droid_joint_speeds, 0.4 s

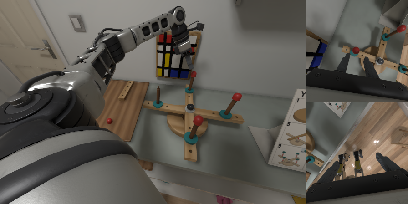R joints 114 50 -92 117 -68 98 -112, 363 -179 269, 0 0 -100, 0 -100 0, 110. L joints 95 55 -79 67 102 -82 146, 581 343 256, 32 -34 -88, -73 -68 0, 42. Torso joints 392. Base. Head 49 41. Camera 95 63 473, 49 57 -66, 76 -65 0

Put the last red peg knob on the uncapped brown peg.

[0.01, 0.00, 0.01, -0.01, 0.01, 0.01, 0.00, 0.00, -0.01, 0.67, -0.12, 0.52, 0.20, -0.08, -0.38, 0.62, -0.006, 0.000, 0.000, 0.000, 0.00, 0.00]
